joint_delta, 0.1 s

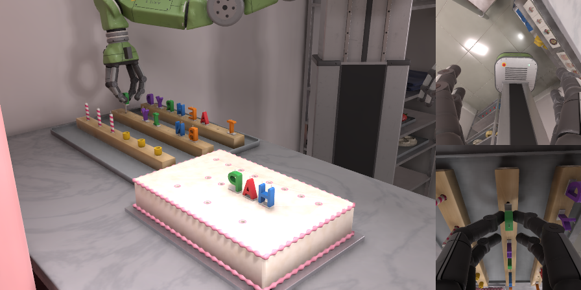R joints 93 18 39 42 138 133 -94, 88 -688 86, 13 12 -99, -69 72 0, 5, tips 18 -10 147, 18 11 147, -18 19 147, -18 -19 147. L joints -20 -44 86 71 120 148 -130, 378 86 160, 0 0 -100, 0 -100 0, 126, tips 18 74 147, 18 -74 147, -18 -74 147, -18 74 147. Torso joints 814. Base. Camera 1308 -376 414, -93 -5 -36, -4 100 -1

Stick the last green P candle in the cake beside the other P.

R495479583486438591446495t500508497i500489496m500500500r500500500 B500500500
